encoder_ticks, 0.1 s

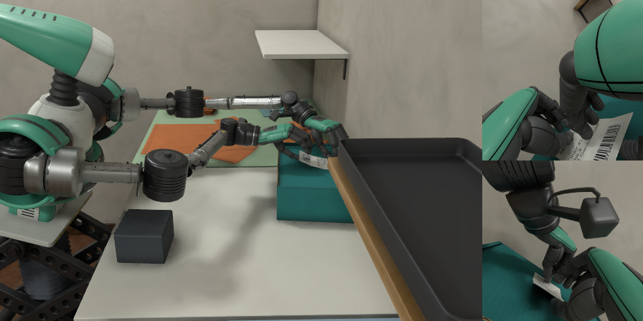R joints 95 -9 -88 66 -3 -77 89, 690 169 931, 72 -2 -70, 70 -3 72, 22, tips 15 27 124, 21 64 125, 4 64 125, -13 65 121, -28 67 109. L joints 95 35 -71 51 124 -43 -54, 777 164 918, 34 -37 -86, -59 63 -50, 4, tips 16 -37 124, 21 -57 125, 4 -57 125, -12 -57 122, -28 -59 109. Torso joints 143. Base. Camera 575 -1029 1418, -5 92 -40, 100 5 0
3129,1948,1050,2801,2008,1175,3062,22,15,27,124,21,64,125,4,64,125,-13,65,121,-28,67,109,3127,2447,1242,2631,3455,1561,1438,4,16,-37,124,21,-57,125,4,-57,125,-12,-57,122,-28,-59,109,143,0,0,2048

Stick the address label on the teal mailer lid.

3126,1956,1053,2835,2007,1148,3057,20,15,28,124,21,64,125,4,64,125,-13,65,121,-28,67,109,3124,2442,1243,2621,3456,1560,1429,13,11,-29,125,21,-56,125,3,-57,125,-12,-57,122,-27,-59,109,143,0,0,2048
